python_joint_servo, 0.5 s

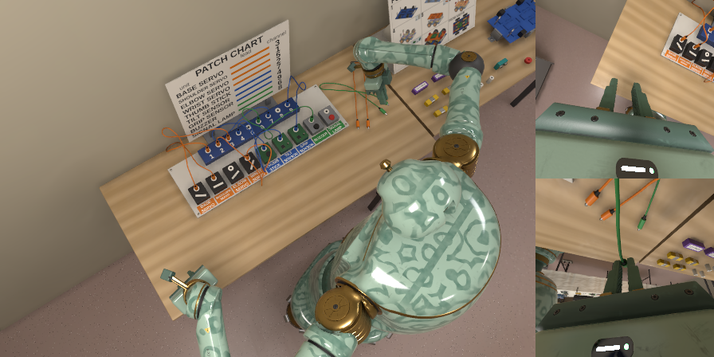R joints 76 73 -87 92 142 -133 50, 326 -475 129, -53 -2 -85, 27 -95 -14, 11. L joints 62 95 -57 131 96 -74 56, 415 397 250, 50 -5 -87, -10 -100 0, 26. Torso joints 366. Base. Camera 161 393 1412, 21 -28 -93, -78 -62 1
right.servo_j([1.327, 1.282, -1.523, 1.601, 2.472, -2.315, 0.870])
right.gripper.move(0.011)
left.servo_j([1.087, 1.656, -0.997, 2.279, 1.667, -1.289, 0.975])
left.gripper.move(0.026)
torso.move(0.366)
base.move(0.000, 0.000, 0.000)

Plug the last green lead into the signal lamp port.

right.servo_j([1.461, 1.519, -1.399, 1.882, 2.494, -2.357, 0.839])
right.gripper.move(0.000)
